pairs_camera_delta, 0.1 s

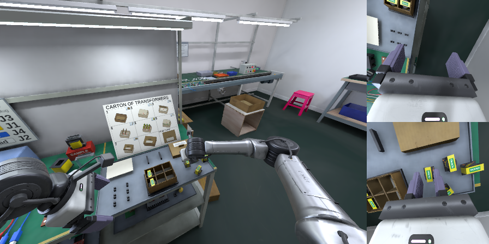R 23 188 661, -16 46 88, 95 -17 26, 27. L -217 212 325, 33 62 71, 49 53 -69, 94. Base. Camera 610, 0 -83 -55

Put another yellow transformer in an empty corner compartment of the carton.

R: position x=-3 y=+8 z=+15 rotation rx=+0.0 ry=-0.8 rz=-0.6 | L: position x=+0 y=+0 z=+0 | base forward=+0 left=+0 turn_left=+0.0
